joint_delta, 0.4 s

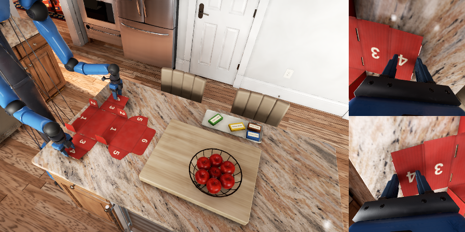R joints 9 10 92 4 -102 -8, 494 -261 36, 0 7 -100, 0 100 7, 46. L joints 8 10 92 5 -102 -7, 492 257 36, 0 -8 -100, -1 100 -8, 47. Torso joints 830. Base. Camera 1285 -667 1123, -23 63 -75, 92 38 4

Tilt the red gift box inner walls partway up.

R478503548508449527499 L478504547508449527499 B500500500
